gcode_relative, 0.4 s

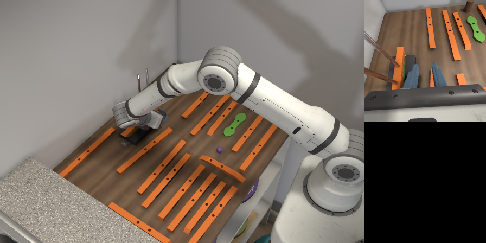R 667 -64 85, -8 -74 -67, -99 11 0, 28. Base. Camera 106 820 1168, 32 -60 -73, -88 -48 0

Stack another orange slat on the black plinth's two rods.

G91 G1 X-23.6 Y-85.6 Z-19.1 A14.1 B-1.5 C0.1 S27.8
